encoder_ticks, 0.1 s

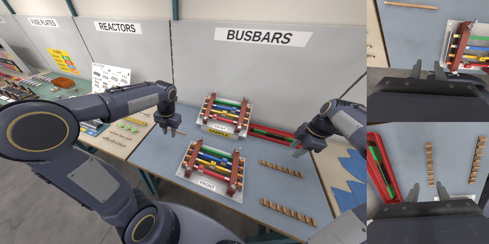R joints -18 28 -32 75 -5 75 81, 520 -306 154, 3 0 -100, -100 1 -3, 45. L joints -16 4 -9 103 -20 76 12, 380 243 172, 0 0 -100, -1 -100 0, 33. Torso joints 453. Base. Camera 48 32 617, 67 28 -69, 39 -92 0
1843,2366,1686,2902,1990,2902,2974,45,1861,2094,1946,3221,1824,2917,2185,33,453,0,0,2048

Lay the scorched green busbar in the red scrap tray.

1826,2336,1681,2932,1975,2924,2981,45,1861,2094,1946,3221,1824,2917,2185,33,453,0,0,2048
